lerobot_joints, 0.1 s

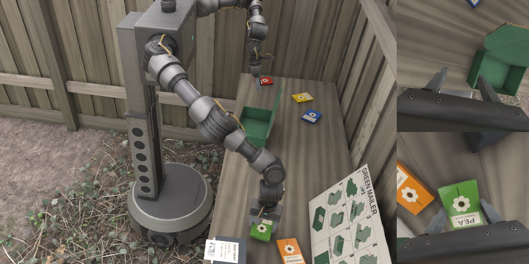R joints 76 45 -119 45 -54 18 16, 547 -572 836, 0 0 -100, -99 13 0, 74. L joints 91 41 -115 124 -54 -25 -13, 465 210 962, 26 -20 -94, 0 -98 21, 70. Torso joints 839. Base. Camera 454 -1369 1948, -15 75 -65, 98 20 1
{"right_j1.pos": 75.7, "right_j2.pos": 44.5, "right_j3.pos": -118.6, "right_j4.pos": 44.9, "right_j5.pos": -54.0, "right_j6.pos": 18.1, "right_j7.pos": 16.3, "right_grip.pos": 67, "left_j1.pos": 91.4, "left_j2.pos": 41.2, "left_j3.pos": -114.9, "left_j4.pos": 124.1, "left_j5.pos": -53.6, "left_j6.pos": -24.7, "left_j7.pos": -13.0, "left_grip.pos": 63, "t1.pos": 839.5, "forward.pos": 0.0, "left.pos": 0.0, "turn_left.pos": 0.0}

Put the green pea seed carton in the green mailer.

{"right_j1.pos": 84.0, "right_j2.pos": 51.0, "right_j3.pos": -119.2, "right_j4.pos": 63.6, "right_j5.pos": -56.3, "right_j6.pos": 11.0, "right_j7.pos": 19.1, "right_grip.pos": 66, "left_j1.pos": 91.2, "left_j2.pos": 41.2, "left_j3.pos": -114.9, "left_j4.pos": 124.0, "left_j5.pos": -53.5, "left_j6.pos": -24.7, "left_j7.pos": -13.2, "left_grip.pos": 63, "t1.pos": 840.3, "forward.pos": 0.0, "left.pos": 0.0, "turn_left.pos": 0.0}
